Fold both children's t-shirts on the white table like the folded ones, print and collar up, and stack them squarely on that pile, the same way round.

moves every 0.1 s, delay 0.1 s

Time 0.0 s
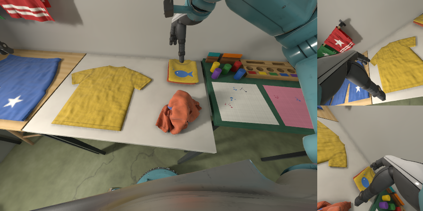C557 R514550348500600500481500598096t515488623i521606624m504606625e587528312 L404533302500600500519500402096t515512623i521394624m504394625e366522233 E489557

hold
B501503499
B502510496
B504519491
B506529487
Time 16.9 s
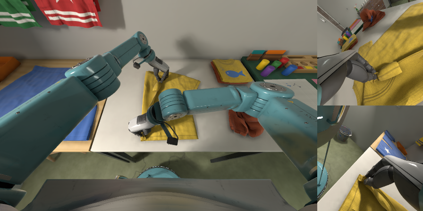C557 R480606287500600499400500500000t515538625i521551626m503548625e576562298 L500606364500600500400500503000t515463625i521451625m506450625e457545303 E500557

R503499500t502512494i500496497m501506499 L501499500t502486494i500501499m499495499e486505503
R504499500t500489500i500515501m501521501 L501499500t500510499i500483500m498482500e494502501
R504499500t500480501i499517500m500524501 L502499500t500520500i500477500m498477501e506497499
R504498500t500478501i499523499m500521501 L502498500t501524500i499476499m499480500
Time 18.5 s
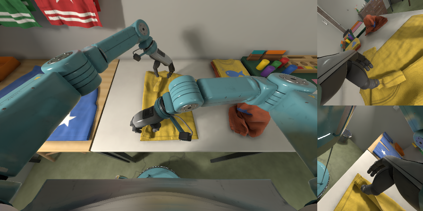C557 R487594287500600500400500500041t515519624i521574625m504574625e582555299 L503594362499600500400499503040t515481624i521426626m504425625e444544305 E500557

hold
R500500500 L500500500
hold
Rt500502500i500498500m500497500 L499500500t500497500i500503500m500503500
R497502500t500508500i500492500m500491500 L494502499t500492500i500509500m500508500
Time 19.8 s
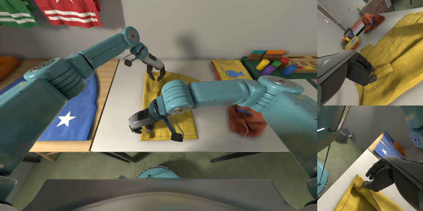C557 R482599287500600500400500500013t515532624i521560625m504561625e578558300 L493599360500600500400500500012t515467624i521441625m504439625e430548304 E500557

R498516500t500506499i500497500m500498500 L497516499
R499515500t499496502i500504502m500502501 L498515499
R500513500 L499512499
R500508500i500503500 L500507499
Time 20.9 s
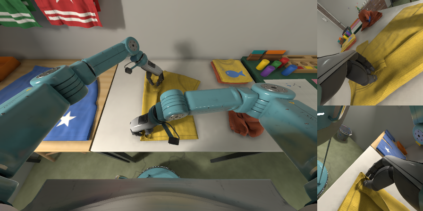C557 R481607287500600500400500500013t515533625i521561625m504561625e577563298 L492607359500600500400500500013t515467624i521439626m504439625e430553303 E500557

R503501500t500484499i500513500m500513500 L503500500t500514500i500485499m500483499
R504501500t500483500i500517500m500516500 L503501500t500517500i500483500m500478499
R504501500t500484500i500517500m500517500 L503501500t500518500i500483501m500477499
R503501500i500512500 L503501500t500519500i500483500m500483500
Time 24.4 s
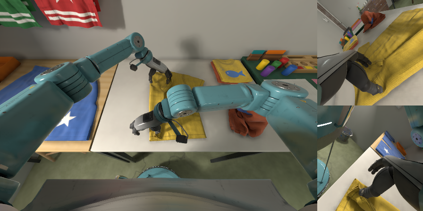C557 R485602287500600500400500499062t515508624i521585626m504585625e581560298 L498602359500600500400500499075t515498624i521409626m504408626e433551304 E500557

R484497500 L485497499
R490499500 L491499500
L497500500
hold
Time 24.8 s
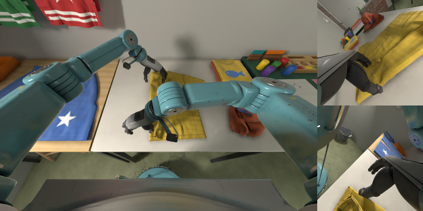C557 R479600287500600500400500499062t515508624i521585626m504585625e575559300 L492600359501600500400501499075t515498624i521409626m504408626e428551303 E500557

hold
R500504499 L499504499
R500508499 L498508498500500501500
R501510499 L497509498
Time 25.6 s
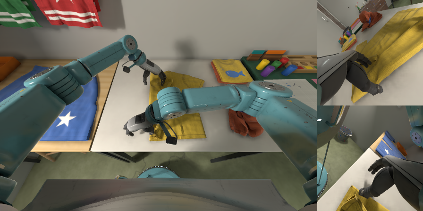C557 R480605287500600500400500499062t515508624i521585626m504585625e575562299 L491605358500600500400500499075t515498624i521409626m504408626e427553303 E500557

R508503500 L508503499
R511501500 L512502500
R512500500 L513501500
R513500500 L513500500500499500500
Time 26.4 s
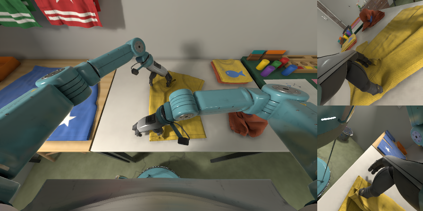C557 R488606287500600500400500499062t515508624i521585626m504585625e584562296 L499606357500600500400500497075t515498624i521409626m504408626e433554303 E500557

R512500500 L513500500500498500500
R512500500 L512499499500498500500
R512500500 L511500499500498500500
R511499500 L510499499500498500500
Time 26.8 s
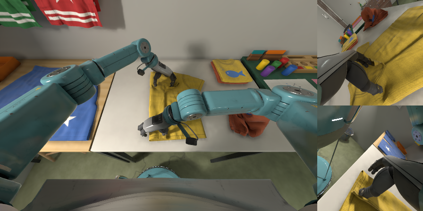C557 R494606287500600500400500499062t515508624i521585626m504585625e590561294 L505606357499600500400499494075t515498624i521409626m504408626e436553304 E500557

R510498500 L509498499500498500500
R508497500 L507497499500498500500
R508497500 L507497499
R507496500 L507497500500499500500
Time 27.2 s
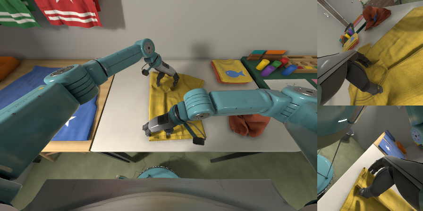C557 R498605287500600500400500499062t515508624i521585626m504585625e594560292 L509605356499600500400499491075t515498624i521409626m504408626e439552304 E500557

R506497501 L506497500500498500500
R503498500
hold
R500500500
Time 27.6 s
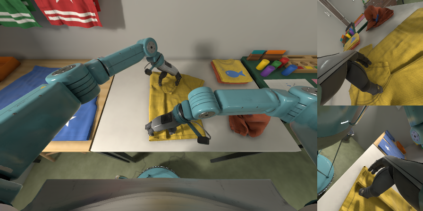C557 R500604287500600500400500499062t515508624i521585626m504585625e597559291 L511604356499600499401499489075t515498624i521409626m504408626e440552304 E500557

hold
R502499500t500503500i500498500m500497500 L500499500t500497500i500502500m500502500
R509495500t500508500i500492500m500492500 L496494499t500491500i500508500m500508500
R516489500t500503500i500499500m500499500 L492489499500501500500t500487500i500511500m500512500
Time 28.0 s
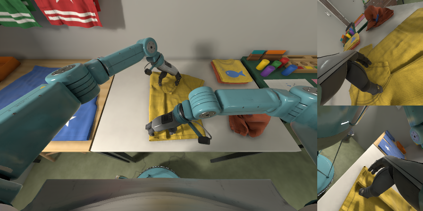C557 R501604287500600500400500499059t515509624i521584626m504584625e597558291 L511604356499600499401499489073t515497624i521410626m504409626e440552304 E500557

R521486500499501499500t500514499i500492499m500496499e520483492 L490485498t500488500i500511500m500512500
R523485501t500503500i500497500m500496500 L490484497t500489500i500511500m500512499
R525485502t500504500i500495500 L490484496t500491500i500505500m500506499
R527485502t499500500i500497500m500496500 L489485495500501499500t500498500i500505500m500505500
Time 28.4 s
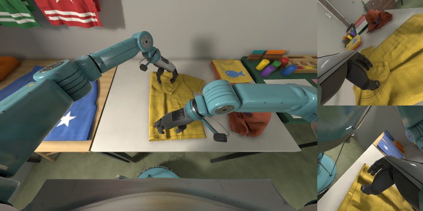C557 R510598287501600500400501500044t515519624i521577625m504578625e605552287 L507598355499600500401499490044t515483624i521424626m504424625e435549304 E500557

R529486502t500510498i500493499 L489486493t500498500i500503500
R530487503t500501500i500498500 L491487492t500499500i500504500m500501500
R532490504t501506499i500495499m500497499 L493490491500501500500t501489498i500508498m500504499
R534493506500501500500t500496501i500502500m500499500 L494493489t500499500i500502500m500501500
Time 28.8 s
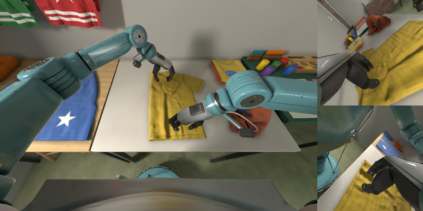C557 R523592288500600500400500500036t515523624i521572625m504575625e616546278 L502592352500600500400500491037t515480624i521428626m504427625e427548304 E500557

R537495509 L495495485500501500500i500498500e484496498
R540496513500502500500i500503501 L496496480t499504501i500496501
R543496519500503499500 L497497474500502500500m500499500
R545497523500503499500 L497498470
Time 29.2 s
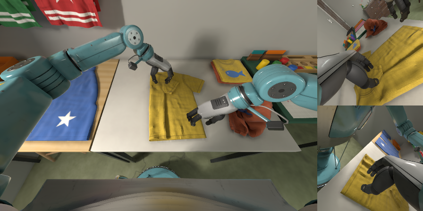C557 R540590293500600500400500503039t515520624i521574625m504574625e626541263 L500590345500600501400500492036t515479624i521428625m504428625e420546303 E500557

R543498527499502500500 L497498467499502500500
R539498530500502500500 L497498465
R531499533500503499500 L498499464499502500500
R523499534500503499500 L499499464e486497495
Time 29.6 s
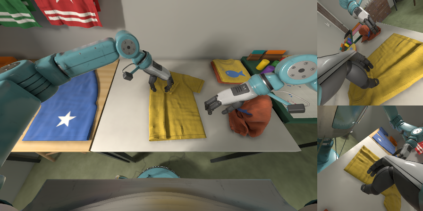C557 R557589305500600499400500506039t515520624i521574626m504574625e629539255 L499589330500600500400500495036t515479625i521428626m504428625e412547300 E500557

R512500535500503499500 L502499465500501500500
R504501537500504499500e491502523 L507500466500501500500
R501502541501506499500 L515502465499502500500
R500502544501506500500 L523503465
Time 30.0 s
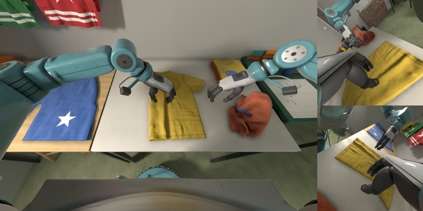C557 R562589321500600499401501512039t515520624i521574626m504574625e627540262 L501589315500600501400500497036t515479625i521428626m504428625e408547299 E500557

R500504544501506500500 L529504466500501500500
R500505544501506500500 L533504467500501500500
R500505542500505499500 L534505471
R500506539500505499500e480501526 L533506474500501500500
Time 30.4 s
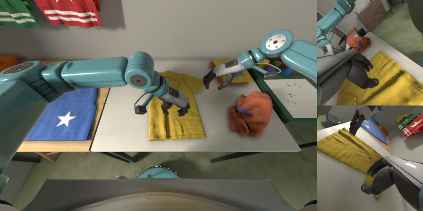C557 R562590340500600499402500521039t515520624i521574626m504574625e620542274 L514590301500600500400500498036t515479625i521428626m504428625e417548302 E500557

R500507535501505500500 L530506479500501500500
R499508531501504500500 L528507483
R497510526501503500500 L526510487e526504501
R494513523501503499500 L524513489500501499500
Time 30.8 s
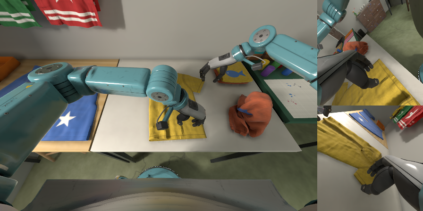C557 R561593354500600499404501526039t515520624i521574626m504574625e611543284 L527593292500600500400500499036t515479625i521428626m504428625e430551304 E500557

R493515520 L523515491
R492516518500502500500 L522515492
R492515516500502500500 L520515494
R493514513501502500500 L518514496
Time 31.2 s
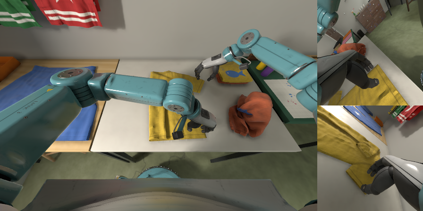C557 R558600363500600499404501530039t515520624i521574626m504574625e602546291 L537600288500600500400500500036t515479625i521428626m504428625e441554303 E500557

R496509508 L511508498
hold
L500500500
hold
R500501500 L500501500
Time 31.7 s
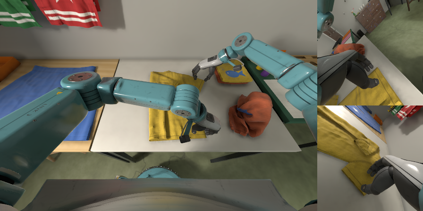C557 R557603365500600499405501531039t515520624i521574626m504574625e598548293 L541602288500600500400500500036t515479625i521428626m504428625e445556302 E500557

R499506500 L500506501
R499511500 L501512503
R499512501 L501514503
R500510501 L501511502
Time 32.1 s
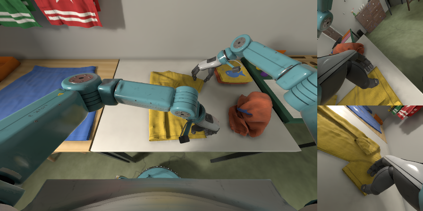C557 R557605365500600500405501531039t515520624i521574626m504574625e598549293 L541605288500600500400500500036t515479625i521428626m504428625e445558302 E500557

R500505500 L501506501
hold
R500500500
L500500500
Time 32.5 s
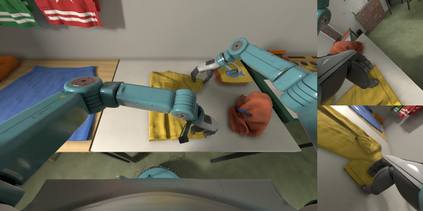C557 R557608366500600500405501531039t515520624i521574626m504574625e597551293 L541608289500600500400500500036t515479625i521428626m504428625e446560301 E500557

hold
R500501500 L500501500
R500502500 L500502500
R500503500 L500503500
R500503500 L500503500
R500503500 L500503500
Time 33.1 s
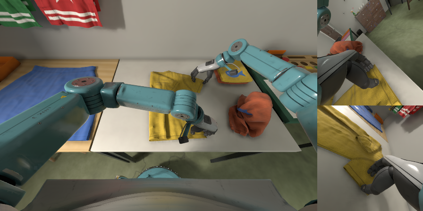C557 R557609366500600500405500531039t515520624i521574626m504574625e597551293 L541609289501600500400501500036t515479625i521428626m504428625e446560301 E500557

R500504500
Rt500499500
hold
Rm500501501 Lt501499500
Ri500501500
Rt500502500i500497500m500498501 L499503500t501496500i500503500m500503500
R499503500t500505500i500495500m500495500 L498503500t500494500i500506500m500505500
R498503500i500495500m500495500 L497503500m500505500
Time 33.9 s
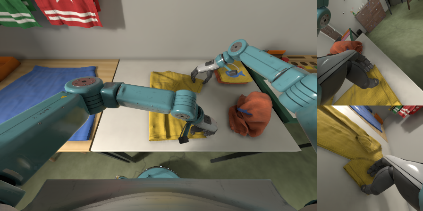C557 R556609366500600500405500531038t515520624i521573625m504573625e596551294 L541609289500600500400500500034t515478624i521429626m504429625e446560301 E500557

R498503501t500504500i500495500m500495500 L497503500t500495500i500506500m500505500
R498503501t500504500i500495500m500495500 L497503501t500495500i500506500m500505500
R498503501t500504500i500495500m500495500 L497502501t501495500i500506500m500505500
R498504501t500504500i500494500m500495500 L497503500t500495500i500506500m500505500
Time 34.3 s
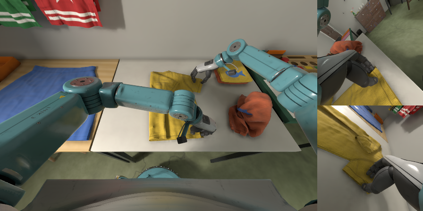C557 R555609366500600500405500531027t515524624i521567626m504566625e596551294 L540609289500600500400500500022t515473625i521436626m504435625e445560301 E500557

R497503500t500504500i500494500m500495500 L497503500t500495500i500506500m500505500
R497503500t500505500i500495500m500495500 L497503500t500495500i500506500m500505500
R498504501t500505500i500494500m500495500 L497503500t500495500i500506500m500505500
R498504501t500505500i500494500m500495500 L496503500t500495500i500507500m500505500
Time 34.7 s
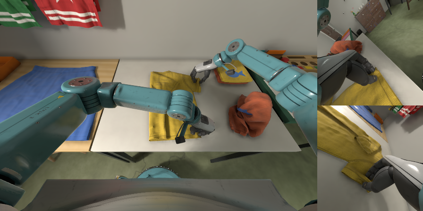C557 R554609367500600500405500531016t515529624i521560626m504560625e595551295 L539609289500600500400500500011t515468625i521443626m504441625e443560301 E500557

R498504500t500505500i500494500m500495500 L496503501t500494500i500507499m500505500
R498503500t500505500i500494500m500495500 L497503501t501494500i500508498m500505500
R498503501t501505500i500494500m500495500 L497503500t500494500m500506500
R497504501t501506500i500493499m500495500 L496503500t500498499m500506499
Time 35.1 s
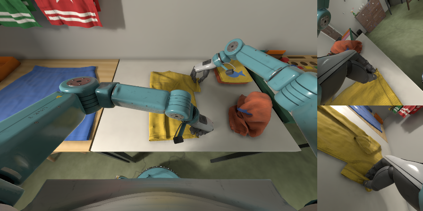C557 R553609367500600500405500531006t515533625i521553626m504554625e594551295 L538609289501600500400501500001t515463625i522448626m504446626e442560301 E500557

Rt500507500m500495500 Li499503499m500507499
Rt500502500m500495500 Lt502484495i498510496m500505497
Rt501510497i499495498m500497499 Lt503471489i498518492m501508495
R500504500t502523491i498486494m500493496 Lt505461482i497524488m501510493
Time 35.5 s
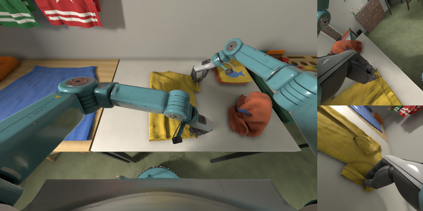C557 R552609367500600500405500531001t515534626i521549625m504550626e594551295 L537609289501600501400501500000t514463625i521449626m504450626e441560301 E500557

Rt504535485i497479490m501490494 Lm501511493
Rt505537482i497476487m501489493
hold
hold
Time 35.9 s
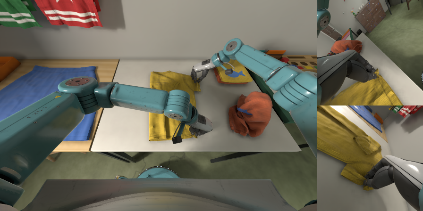C557 R552609367501600500405501531000t515536625i522548625m505550625e594551295 L537609289501600501400501500000t515462625i522448626m506450625e441560301 E500557

hold
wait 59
R499495499500499500500 L499500500
R498487499500497500500 L499498500
R495481500500497500500 L499496500
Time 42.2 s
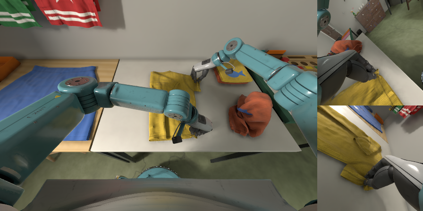C557 R552607367501600500405501530000t514536625i522548625m505550625e594551295 L537608289500600500400500500000t515462625i522448626m506450625e441560301 E500557

R491480500500497500500i496478488 L498494500
R489482500499497500500 L497494500
R487483500500497500500 L497494500
R484484500500497500500 L497495500
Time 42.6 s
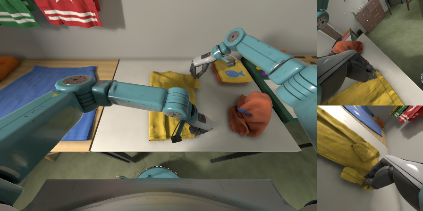C557 R548599367501600499403501525000t514537625i522548625m505550625e593548297 L536606289500600500400500500000t515461625i522448626m506450625e440559301 E500557

R482485499500497500500 L497495499
R480487499500497501500 L496495499
R479489499500497501500 L496496500
R477491500500497500500 L496497500499499501500
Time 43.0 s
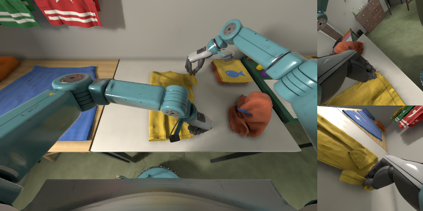C557 R540593366500600500402500521000t514537625i522548625m505550625e590545298 L534604288500600500400500500000t515461625i522448626m506450625e439558302 E500557

R476493500500497500500 L495497500
R476495499500497500500e487494506 L495497500500500500500
R476497499500498500500 L495498500
R476500499500498500500 L495499500
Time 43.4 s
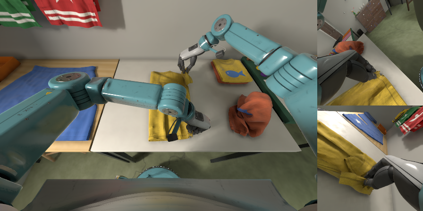C557 R530590366500600500401500517000t514537625i522548625m505550625e584543301 L532603288500600500400500499000t515461625i522448626m506450625e437557302 E500557

R476502499500497500500 L495500500
R477504499500497500500 L495501500
R478506499500497500500 L495502500
R480509499500497501500 L496503499
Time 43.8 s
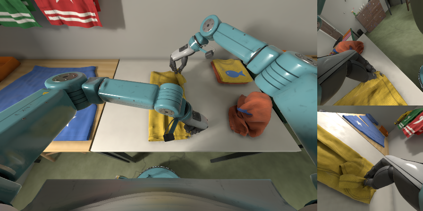C557 R520591366501600500401501513000t514537625i522548625m505550625e578543303 L530603288500600500400500500000t515461625i522448626m506450625e435557302 E500557

R481510499500497501500 L496503499
R484512499500497500500 L497503500
R485514500500497500500 L497503500
R488516500500497500500 L497504500
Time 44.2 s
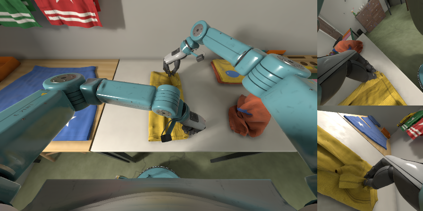C557 R512596365500600499400500508000t514537625i522548625m505550625e571546305 L529604288500600500400500500000t515461625i522448626m506450625e433558302 E500557

R491517500500497500500 L498505500
R494518499501497500500 L499506500
R496517499501497500500 L500506500
R498510500
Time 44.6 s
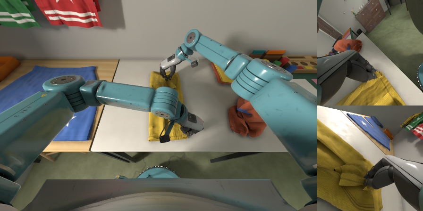C557 R508603365500600500400500504000t514537625i522548625m505550625e564549305 L528606288500600500400500500000t515461625i522448626m506450625e432559301 E500557

L500501500500500501500
hold
hold
hold
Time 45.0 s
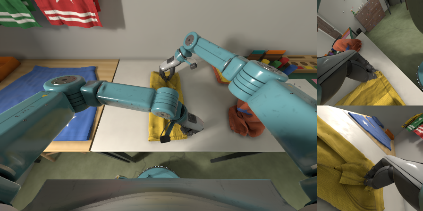C557 R508605365500600500400500503000t514537625i522548625m505550625e563550305 L528606288499600500400499500000t515462625i522448626m506450625e433559301 E500557

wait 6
R500501500
hold
hold
hold
R500499500t504531486i497482491m500492495 L499499500500500499500t504468485i497521490m499508495
R499498500t502511495i499504500m499507499 Lt501487494i498504497m499495499
R499498501499501500500t501485500i501524502m499524500 L499498500t500511499i499485500m499481501
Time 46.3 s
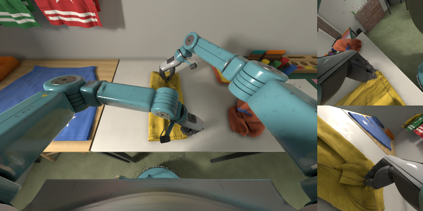C557 R508605365500600500400500503000t514537625i522548625m505550625e563550305 L528606288500600500400500500000t515462625i522448626m505450625e432559301 E500557

R499498500t501476500i500529500m500528500 L499498500t500520499i500479499m499476501
R499497498500501500500t501473500i499525499m500523500 L499497500t501524500i500478499m499480500
R500497497t500485500i499514499m500511500 Lt500514500i500487499m500491499
R501499495t500496500 L501498500i500496500m500498500
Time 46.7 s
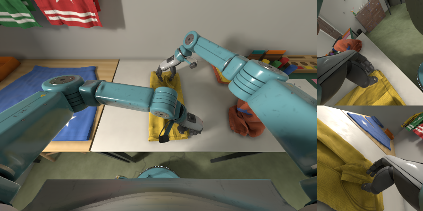C557 R508604365500600499400500504042t515518625i521574626m504576625e563550305 L527605288500600500400500500033t515476624i521430625m504428625e432559301 E500557

R501500494500501500500i500501500e513498499 Lt500500501
R501499493 L501499500
R501499492500501500500
R501501492 L501501500t500499500
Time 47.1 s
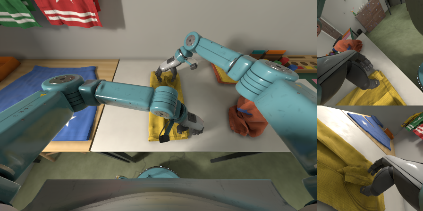C557 R508603363500600500400500505050t515514624i521579625m504580625e568549304 L527605288500600500400500500041t515481625i521425625m504426625e432558302 E500557

R501502492 L502502500
R501503493500501500500 L501503500
R499503493 L499503500
R497503495 L497503500
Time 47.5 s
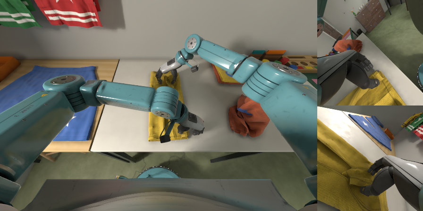C557 R508604359500600500400500506050t515514625i521579625m504580625e573550303 L528605288500600500400500500040t515481625i521426625m504426625e432559301 E500557

R495502497 L496502500
R493501499500501500500 L493501500
R491500499 L491500500
R489499499 L489500500
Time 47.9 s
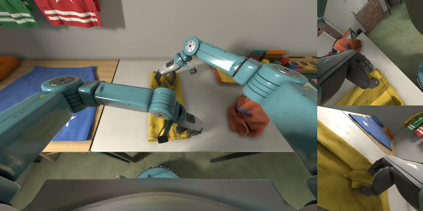C557 R506605358500600500400500507050t515514625i521579625m504580625e573551303 L526606288500600500400500500040t515480625i521426625m504426625e430559301 E500557

R487499499500501500500 L487500500
R485500499 L485500500
R484500499 L484500500
R484500499 L483500500
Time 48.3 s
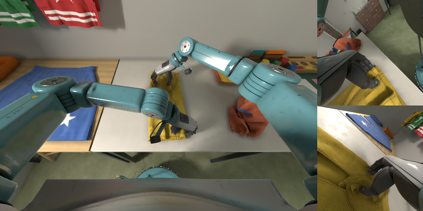C557 R501605357500600500400500508050t515514625i521579625m504580625e570551304 L521606288500600500400500499040t515480625i521426625m504426625e425559300 E500557

R483500499500501500500 L483500500
R483500499 L483500500e482495497
R483500499 L482500500e482495497
R483499499500501500500 L483500500e482496496
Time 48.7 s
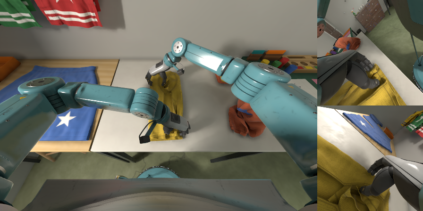C557 R494605357500600500400500509050t515514625i521579625m504580625e564551304 L513606288500600500400500500040t515480625i521426625m504426625e417558299 E500557

R484499499 L484499500
R485496499 L486496500
R488495499 L488494500
R493496499 L493496500
